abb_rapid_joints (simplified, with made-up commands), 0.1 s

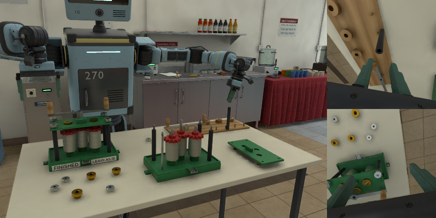R joints 117 55 -97 103 102 -96 48, 442 -303 327, 0 1 -100, -1 -100 -1, 110. L joints 84 90 -82 70 -78 95 -140, 289 671 195, -13 -22 -97, 86 -51 0, 34. Torso joints 512. Base. Camera 1473 -272 540, -88 39 -27, 40 91 1
T_ROB_R: MoveAbsJ [117.2,55.2,-96.9,102.5,102.2,-95.6,47.9], v10, fine, tool0;
T_ROB_R: g_MoveTo 110.0;
T_ROB_L: MoveAbsJ [83.6,90.1,-81.8,70.4,-78.1,94.7,-140.4], v10, fine, tool0;
T_ROB_L: g_MoveTo 33.5;
Set_torso [512.1];
Set_base [0.0,0.0,0.0];

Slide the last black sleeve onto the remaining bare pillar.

T_ROB_L: MoveAbsJ [81.6,90.0,-83.1,68.7,-77.1,92.2,-142.7], v150, fine, tool0;
Set_base [-0.1,0.1,0.0];
